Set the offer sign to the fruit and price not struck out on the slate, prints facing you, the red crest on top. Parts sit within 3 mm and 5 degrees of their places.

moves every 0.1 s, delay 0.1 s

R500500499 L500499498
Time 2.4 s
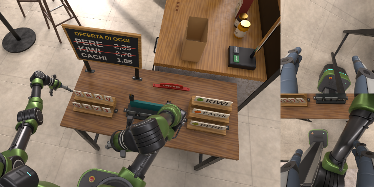C562 R486681290500600503600500490126t500425646i512574647m488574647e530696325 L344827427500600500599500515126t500575645i512426647m488426647e348747344

R500498499 L500497498
R500494498e498497501 L500493498e500492502
R500488498e499490501 L500487498e500485502
R500481498e499484501 L501480498e500477502
R500475498e498478501 L501473498e500473501
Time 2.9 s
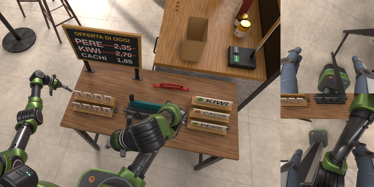C562 R485679290500600503600500490126t500425646i512574647m488574647e530694325 L344826427500600500599500515126t500575645i512426647m488426647e348745344

R501469498e498472501 L501467498e501473500
R501466499e498469501 L500465498e501473499
R500467499e498470501 L500467498e500472500
R500470499e498473501 L500469499e500471501
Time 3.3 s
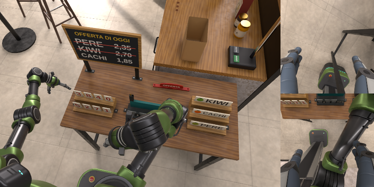C562 R486668290500600503600500490126t500425646i512574647m488574647e530682325 L344815427500600500599500516126t500575645i512426647m488426647e348736343

R500473499e498476501 L500472499e500471502
R500475498e498477501 L501473499e500472502
R500475498e498478501 L501474498e500472502
R500473498e498476501 L501472498e500471501
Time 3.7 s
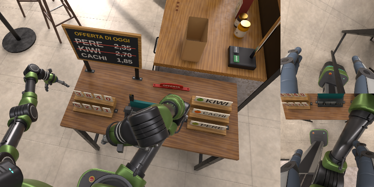C562 R485660290500600503600500490126t500425646i512574647m488574647e530674325 L344807427500600500599500515126t500575645i512426647m488426647e348728343

R500473498e498476501 L500472498e500469502
R500472499e498476501 L500471498e500469502
R500472499e498476501 L500471498e500469502
R501472499e498475501 L500471498e500469502
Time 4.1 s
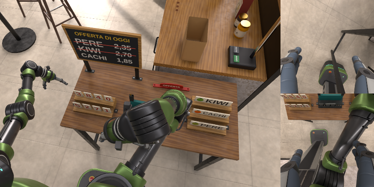C562 R485652289500600503600500490126t500425646i512574647m488574647e530667325 L344799427500600500599500515126t500575645i512426647m488426647e348721343

R501473498e498476501 L500471498e500469502
R501472498e498475501 L500471498e500469502
R500472498e498475501 L500471499e500469502
R500473498e498476501 L501472499e500470502
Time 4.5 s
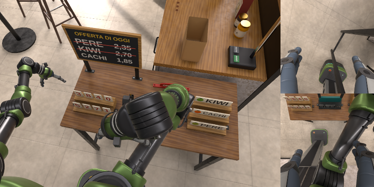C562 R486642290500600503600500490126t500425646i512574647m488574647e530656325 L344789427500600500599500515126t500575645i512426647m488426647e348710343

R500474498e498477501 L501473499e500470503
R500475499e498478501 L501474498e500470502
R500477499e498480502 L500476498e499467504
R500482499e498485502 L500481498e499467505
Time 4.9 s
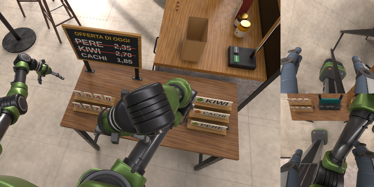C562 R486634290500600503600500490126t500425646i512574647m488574647e530648325 L344781427500600500599500515126t500575645i512426647m488426647e348702343

R500489498 L500487498e499476505
Le500486503
hold
hold
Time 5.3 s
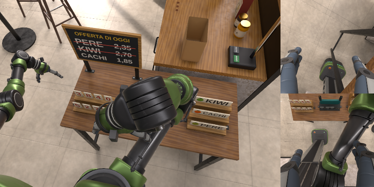C562 R485630290500600503600500490126t500425646i512574647m488574647e530646325 L344777427500600500599500515126t500575645i512426647m488426647e348696344

hold
hold
R494501503497494506500t500506500i500494500m500494500 L495502496504506501500t500494500i500506500m500506500
R487503509493488513500t500512500i500488500m500488500 L489506494508512503500t500488500i500512500m500512500
R476507518489480524500t500511500i500489500m500489500 L481510490514520505500t500488500i500512500m500512500
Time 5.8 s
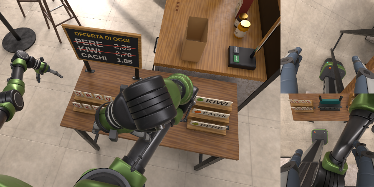C562 R485630290497600502600503493124t500429646i512570647m488570647e528649326 L343777427499600502599500513124t500571646i512430647m488430647e348698342

R467509525485476533500t500511499i500490499m500490499 L477512487518527507500t500489500i500511500m500511500
R460510531483474540500t500511499i500489499m500489499 L477512481521531508500t500489500i500511500m500511500
R456511535481476544500t500511500i500489500m500489500 L479509476521534508500t500489500i500511500m500511500
R454514538480480547500t500512500i500488500m500488500 L483505471521535508500t500489500i500511500m500511500
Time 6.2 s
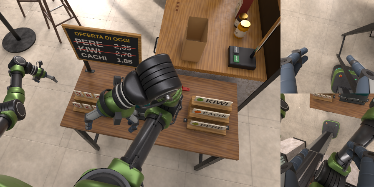C562 R473633298465592481591538516093t500444645i512555646m488555646e515676326 L336781423496597522598508484094t500556646i512445647m488445647e347711330

R452517541479486547500t500513500i500487500m500487500 L486500469521535508500t500489500i500511500m500511500
R453522543478492545500t500512500i500488500m500488500 L489495468522535509500t500489500i500511500m500511500
R453527544478497541500t500512500i500488500m500488500 L491490469523535510500t500489500i500511500m500511500
R455532543477502537500t500512500i500488500m500488500 L493485471523535511500t500489500i500512500m500512500
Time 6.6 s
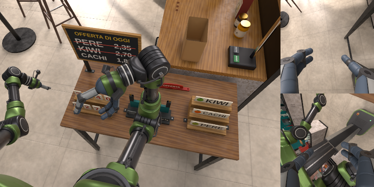C562 R457638311431556454556581514064t500459645i512540647m488540647e497707314 L331782414501589546584525452067t500543646i512458647m488458647e349723315

R455536542477506534500t500512500i500488500m500488500 L494480473523534511500t500488500i500512500m500512500
R456540539478509531500t500512500i500488500m500488500 L496476474523534512500t500488500i500512500m500512500
R456543536478512529500t500503500i500497500m500497500 L495473475523533513500t500491500
R457545533478515526500t500515495i500489497m500489497 L495471476523533515500t500490497i500508498m500508498
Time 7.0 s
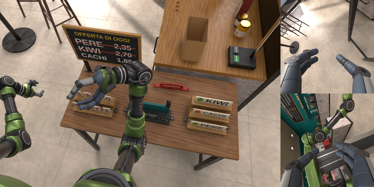C562 R442648325415513450521597489036t500473646i512526647m488526647e484726293 L329775406512575565557549434039t500529646i512472647m488472647e351730303

R458546531477518525500t500503500i500498500m500498500 L495470477522532516500t500496500i500504500m500504500
R459546531476523523500t500513496i500490497m500490497 L495470476521532517500t500492498i500506499m500506499
R461547531474526521500t500498502i500500501m500500501 L496470474520533519500t500481493i500515496m500515496
R466545533472530519500t500506498i500494499m500494499 L497471471519533520500t500496499i500503499m500503499
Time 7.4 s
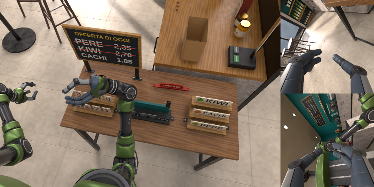C562 R428662337408476469489592463019t500483643i512519645m488519645e477736269 L327765399526560575522572435023t500519644i512479646m488479646e353733294

R472543535471532516500t500516493i500487496m500487496 L498472467518533521500t500507502i500497501m500497501
R478537535469531511500t500496501i500502501m500502501 L499475463516533522500t500511504
R482533535468529507500t500490504 L499477460514533523500
R481535530466524501500 L499479457512533524500t500502501
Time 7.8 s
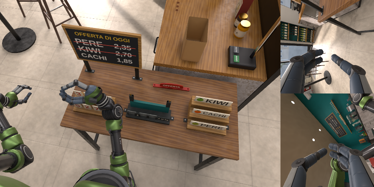C562 R419674349411457512458572445011t500487642i512515645m488515645e476738250 L326757389540553574482584450024t500521645i512480646m488480646e355735287

R477541523465518495500 L499481454510533525500
R471549513466511489500 L498483451508533525500
R467554506468506485500 L497486448506533526500
R464557501471502481500 L496488445504533527500
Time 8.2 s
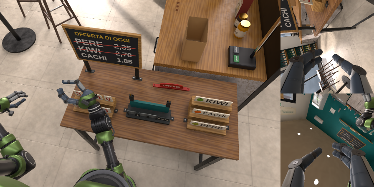C562 R411689358414472543449551431025t500478645i512521646m488521646e478738243 L326751374551558564445579473025t500522645i512479646m488479646e358737280

R462557498474499478500 L495489444502533528500
R461559496476496474500 L493489443500532528500
R461560495477495472500 L493490444498530527500
R463561495477494469500 L492491450497526523500
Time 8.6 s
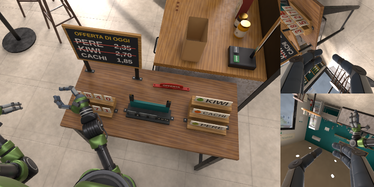C562 R399708358411506546460539417025t500478645i512521646m488521646e478738245 L324748356551572547418557500025t500522645i512479646m488479646e363738274

R467561497477495466500 L493493460496520518500
R473557500476497463500 L496495474497513512500
R480553502476500461500 L498498486
R488544500477502461500
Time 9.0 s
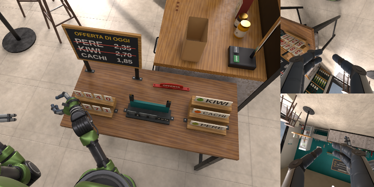C562 R388729357420549534477528407025t500478645i512521646m488521646e471738256 L322746344544583534410541517025t500522645i512479646m488479646e365738271

R495535497477503462500
R501524492478504465500
R504514488481505469500
R505506489487504479500
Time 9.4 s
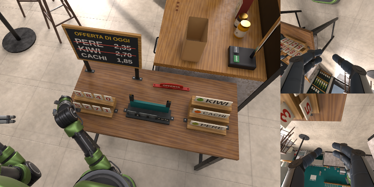C562 R387741357448583519482512402025t500478645i512521646m488521646e459734268 L321746343543584533410540518025t500522645i512479646m488479646e366738271

hold
hold
hold
R501500499499500499500
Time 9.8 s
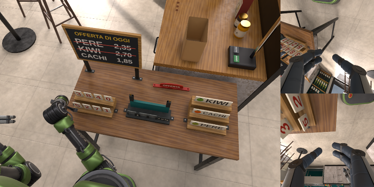C562 R388743354461591513481506402025t500478645i512521646m488521646e456733271 L321746343543584533410540518025t500522645i512479646m488479646e366738271

hold
hold
hold
hold
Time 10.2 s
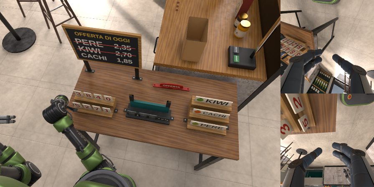C562 R388743354461591512481505402025t500478645i512521646m488521646e456732272 L321746343543584533410540518025t500522645i512479646m488479646e366738271

R501499498
R501498498 L502498498
R501498497
hold
R501499498 L501498498
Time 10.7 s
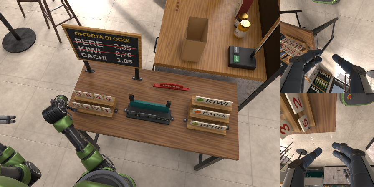C562 R388743354461591513481505402025t500478645i512521646m488521646e456733271 L321746343543584533410540518025t500522645i512479646m488479646e366738271

hold
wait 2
B501497500
B503488500
L502499499 B507474500
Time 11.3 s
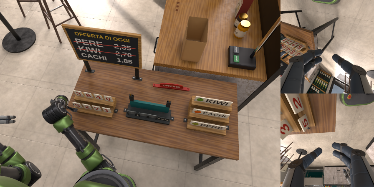C562 R388743354461591513481505402025t500478645i512521646m488521646e456733271 L322746343544584533410540518025t500522645i512479646m488479646e366738271

B510461500
B513451500
B515444500
B516441500
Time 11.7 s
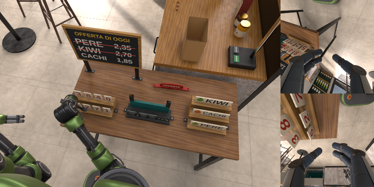C562 R407742355461591513481505402025t500478645i512521646m488521646e479733273 L341746344543584533410540518025t500522645i512479646m488479646e389738272

B516441500
B515444500
B514450500
B511459500
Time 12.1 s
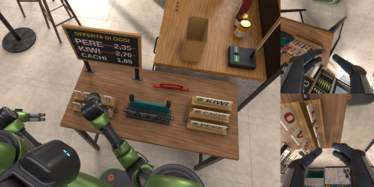C562 R433743357461591512481505402025t500478645i512521646m488521646e503733275 L367746346543584533410540518025t500522645i512479646m488479646e413738274

B508470500
B504483500
hold
hold
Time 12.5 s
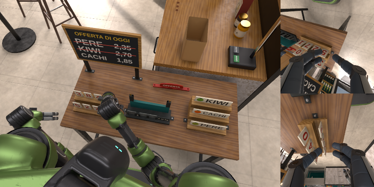C562 R446742358461591513481505402025t500478645i512521646m488521646e512733275 L379745346543584533410539518025t500522645i512479646m488479646e422738274

hold
hold
hold
hold
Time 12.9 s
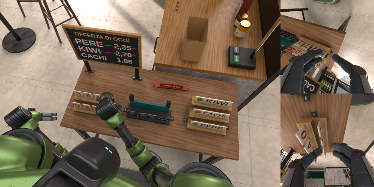C562 R443743358462592513481505402025t500478645i512521646m488521646e512733275 L377746346544584533410540518025t500522645i512479646m488479646e422738274

hold
hold
hold
hold
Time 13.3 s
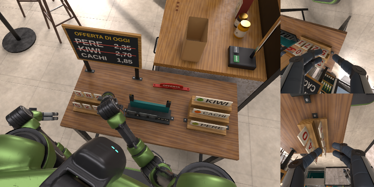C562 R445743358461591512481505402025t500478645i512521646m488521646e512733275 L378746347543584533410540518025t500522645i512479646m488479646e422738274

hold
hold
R503507503
R504516508
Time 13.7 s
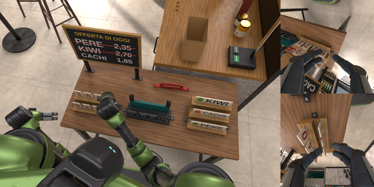C562 R444743358461591513481505402025t500478645i512521646m488521646e512733275 L378746346543584533410540518025t500522645i512479646m488479646e422738274

R505527514
R506533517
R506532514
R504527508
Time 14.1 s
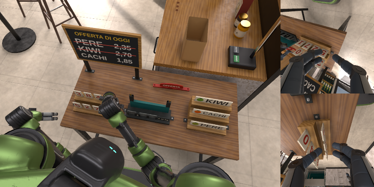C562 R446751362461591512481505402025t500478645i512521646m488521646e514733275 L378746346543584533410540518025t500522645i512479646m488479646e422738274

R503517503
hold
R501503499
hold
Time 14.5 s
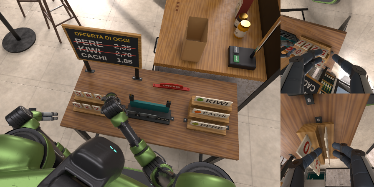C562 R446757364461591512481505402025t500478645i512521646m488521646e515733274 L378746346543584533410540518025t500522645i512479646m488479646e422738274

hold
hold
R500510498500500501500t500505500i500496500m500496500
R500520498
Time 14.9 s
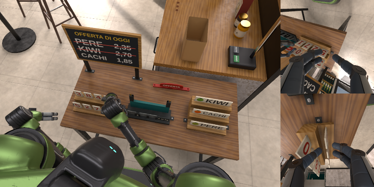C562 R446757364461591513481505402025t500478645i512521646m488521646e515733274 L378746346543584533410540518025t500522645i512479646m488479646e422738274

R500525498t500505500i500496500m500496500
R501523499t500505500i500496500m500496500
R501515499t500505500i500496500m500496500
R501508499t500505500i500496500m500496500
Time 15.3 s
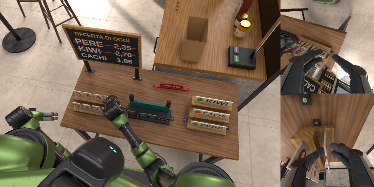C562 R446765364461591512481505402012t500486646i512515646m488515646e516734273 L378746346543584533410540518025t500522645i512479646m488479646e422738274

Rt500505500i500496500m500496500
Rt500505500i500496500m500496500
Rt500505500i500496500m500496500
Rt500501500i500496500m500496500
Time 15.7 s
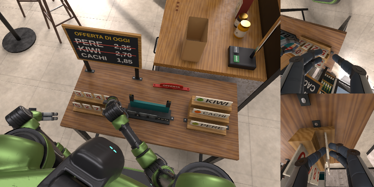C562 R446766364461591512481505402004t500490646i512511646m488511646e516734273 L378746346543584533410540518025t500522645i512479646m488479646e422738274

R501498499i500495500m500501500
R501496499t500508496i500496498m500495498
R501489499t500522488i500487493m500486493
R500481499t500531480i500478488m500477488
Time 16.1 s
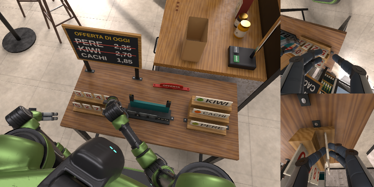C562 R446765364461591512481505402000t500493645i512509646m488510646e516734273 L378746346543584533410540518025t500522645i512479646m488479646e422738274

R500469499t500531478i500475486m500474486
R502460498t500530479
R511452498499500500500t500529480i500474486
R522452497498499500500
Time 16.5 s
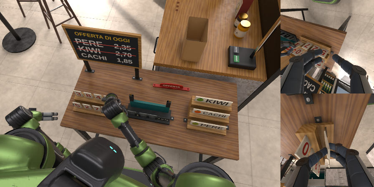C562 R446756364461591513481505402000t500494644i512509646m488510646e515733274 L378746346543584533410540518025t500522645i512479646m488479646e422738274

R540461497496499501500
R555474496494498501500
R566485495492498501500
R570492495492498501500
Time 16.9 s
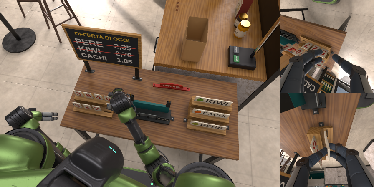C562 R459744363460591508482500402000t500494644i512509646m488510646e517733276 L378746346544584533410540518025t500522645i512479646m488479646e422738274

R568499495492498501500
R561507495493498501500
R543518496
R524526497
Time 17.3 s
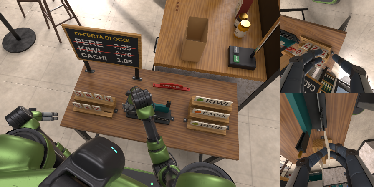C562 R481745361458591499484491402000t500494644i512509646m488510646e526735273 L378746346543584533410540518025t500522645i512479646m488479646e422738274

R510526498
R503521498t500528482i500474485m500474486
R501513498
hold
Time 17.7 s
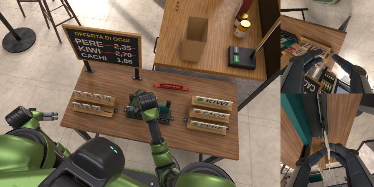C562 R484752361458591498485490402000t500494644i512509646m488510646e527736270 L378746346543584533410540518025t500522645i512479646m488479646e422738274

hold
hold
hold
R500501502499500501500
R500502504498500502500
